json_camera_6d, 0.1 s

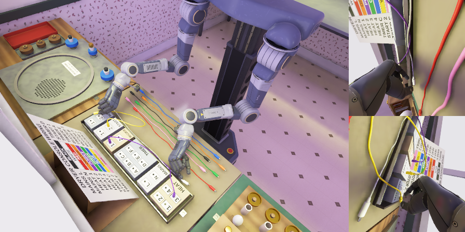R -350 -29 1083, -83 47 29, 23 77 -60, 7, tips 15 31 125, 16 63 125, 6 43 74, -10 40 66, -21 39 60. L 41 240 951, 40 92 4, 83 -38 41, 11, tips 15 -29 125, 15 -65 126, 7 -44 75, -10 -40 66, -21 -39 59. Base. Camera 920, 7 -62 -78
{"right": {"position": [-0.350, -0.029, 1.083], "rotation": [0.502, 0.433, 0.749, 0.230, 0.768, -0.598], "gripper": 0.007, "thumb": [0.015, 0.031, 0.125], "index": [0.016, 0.063, 0.125], "middle": [0.006, 0.043, 0.074], "ring": [-0.010, 0.040, 0.066], "little": [-0.021, 0.039, 0.060]}, "left": {"position": [0.041, 0.240, 0.951], "rotation": [-0.393, 0.134, 0.910, 0.828, -0.378, 0.414], "gripper": 0.011, "thumb": [0.015, -0.029, 0.125], "index": [0.015, -0.065, 0.126], "middle": [0.007, -0.044, 0.075], "ring": [-0.010, -0.040, 0.066], "little": [-0.021, -0.039, 0.059]}, "base": [0.000, 0.000, 0.000]}

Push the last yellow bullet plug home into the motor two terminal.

{"right": {"position": [-0.350, -0.024, 1.089], "rotation": [0.502, 0.431, 0.750, 0.232, 0.768, -0.597], "gripper": 0.008, "thumb": [0.015, 0.031, 0.125], "index": [0.015, 0.063, 0.125], "middle": [0.006, 0.043, 0.074], "ring": [-0.010, 0.040, 0.066], "little": [-0.021, 0.039, 0.059]}, "left": {"position": [0.041, 0.240, 0.951], "rotation": [-0.393, 0.134, 0.910, 0.828, -0.377, 0.414], "gripper": 0.011, "thumb": [0.014, -0.028, 0.124], "index": [0.015, -0.065, 0.126], "middle": [0.007, -0.044, 0.075], "ring": [-0.010, -0.040, 0.066], "little": [-0.021, -0.040, 0.059]}, "base": [0.000, 0.000, 0.000]}
